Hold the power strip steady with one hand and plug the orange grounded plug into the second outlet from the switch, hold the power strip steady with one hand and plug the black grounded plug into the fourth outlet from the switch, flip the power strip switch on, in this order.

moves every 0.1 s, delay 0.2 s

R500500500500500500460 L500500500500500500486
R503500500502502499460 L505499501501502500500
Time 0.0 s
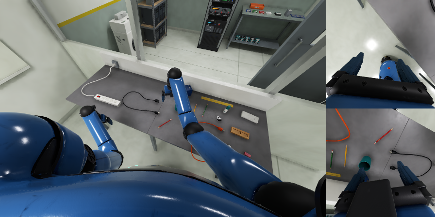C556 R515655373495600504401496486094e538624298 L389692341495599511597502523094e438650271

R508501499504505499460 L512497503503506499500
R516504498508511498500 L523495506506511498500
R525506497512517497472 L535492509510517498500
R532508496514521497500 L545490511511521499500
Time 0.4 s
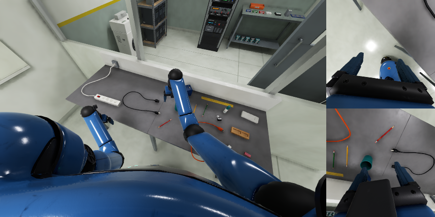C557 R517656372497600509400497492071e539626296 L393692342497599515599501517094e440650270

R537509495515524498500 L550489512512523499500
R539510495515526499500 L552489513512524499500
R540510494514527500500 L551489512511524500500
R541510494513527501500 L551489512510524501500
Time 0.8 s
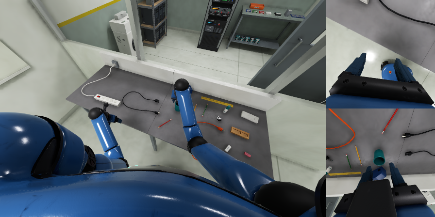C556 R531660371507595529403499525051e544636285 L412687347506595531599499484080e446652263

R542511493512527502500 L551489512509524502500
R544512491509528503500 L551489512508523502500
R545512490507529503500 L552489512508523502500
R545512490506529503500 L552490511507524502500
